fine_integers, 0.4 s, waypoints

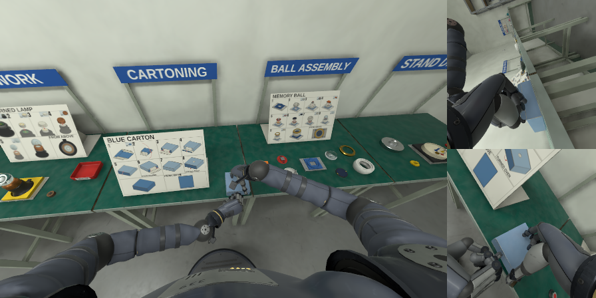R 451 -112 56, -12 -6 -99, 88 45 -13, 68, tips 15 -12 123, 15 98 126, 6 43 75, -10 40 66, -21 39 60. L 405 -92 35, 91 -23 -35, 19 97 -13, 0, tips 21 -44 80, 17 -48 125, 6 -43 75, -10 -40 66, -22 -39 60. Base. Head -6 50. Camera 124 -8 713, 64 -7 -77, -10 -99 0
45121,-11240,5562,-15980,-26181,1746,6803,1505,-1224,12299,1489,9834,12584,611,4324,7451,-971,3998,6606,-2140,3901,5972,40538,-9194,3490,1023,19347,-2586,0,2098,-4406,8020,1717,-4779,12453,623,-4346,7472,-1016,-3991,6601,-2246,-3919,5963,0,0,0,-1035,8732

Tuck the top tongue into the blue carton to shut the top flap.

44728,-11537,3793,-16527,-26802,-118,6662,1494,-1233,12313,1638,9580,12587,568,4337,7442,-986,4026,6564,-2088,3940,5953,40278,-9061,3908,989,19318,-2527,0,2148,-4496,8046,1717,-4883,12454,617,-4332,7504,-1001,-3981,6678,-2245,-3920,5956,12,0,3,-1031,8727
